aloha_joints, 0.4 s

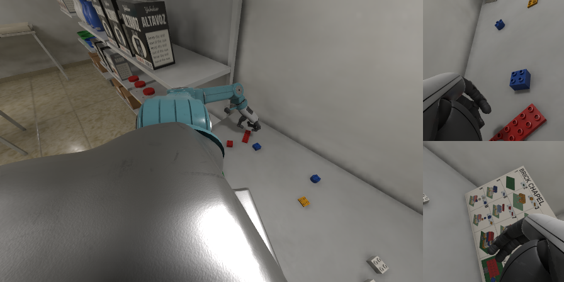R joints 90 77 -80 125 -111 61 -145, 467 -298 239, 0 0 -100, 96 29 0, 51, tips 15 14 124, 21 80 125, 4 79 125. L joints -1 66 7 68 103 -62 -69, 395 577 46, -1 -1 -100, -83 56 0, 26, tips 16 -18 106, 16 -76 108, 7 -44 74. Torso joints 290. Base. Head 78 49. Camera 88 80 583, 14 64 -75, 98 -21 0
[-0.011, 1.149, 0.119, 1.193, 1.802, -1.087, -1.204, 0.28, 0.016, -0.018, 0.106, 0.016, -0.076, 0.108, 0.007, -0.044, 0.074, 1.566, 1.352, -1.399, 2.176, -1.935, 1.065, -2.528, 0.53, 0.015, 0.014, 0.124, 0.021, 0.080, 0.125, 0.004, 0.079, 0.125, 0.290, 0.000, 0.000, 0.000, 1.360, 0.849]

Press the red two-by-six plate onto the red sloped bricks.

[-0.019, 1.149, 0.125, 1.197, 1.801, -1.081, -1.206, 0.27, 0.016, -0.018, 0.107, 0.016, -0.076, 0.108, 0.007, -0.044, 0.074, 1.566, 1.351, -1.399, 2.175, -1.934, 1.065, -2.529, 0.53, 0.015, 0.013, 0.124, 0.021, 0.080, 0.125, 0.004, 0.079, 0.125, 0.290, 0.001, -0.001, 0.000, 1.359, 0.849]
